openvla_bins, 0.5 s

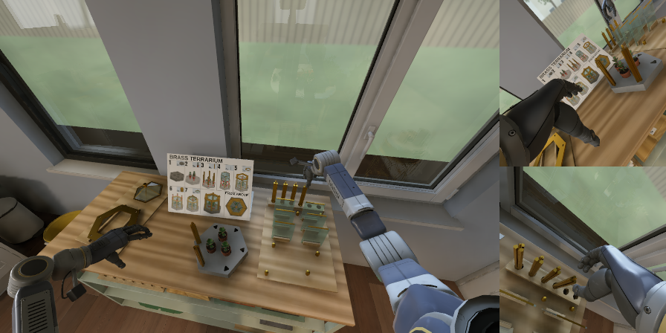R 260 65 840, 0 76 65, 16 -64 75, 34, tips 15 22 125, 23 71 125, 6 71 126, -10 40 66, -22 39 60. L -390 282 633, 19 53 83, -54 76 -36, 96, tips 15 12 123, 21 -106 124, 4 -106 125, -13 -107 122, -28 -104 102. Base. Camera 802, 0 -76 -66

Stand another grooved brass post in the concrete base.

128 155 152 130 128 128 42 128 136 128 128 122 128 128 119 128 128 128 128 128 128 128 128 128 128 128 128 128 255 128 128 128 128 128 128 128 128 128 128 128 128 128 128 128 128 128 128
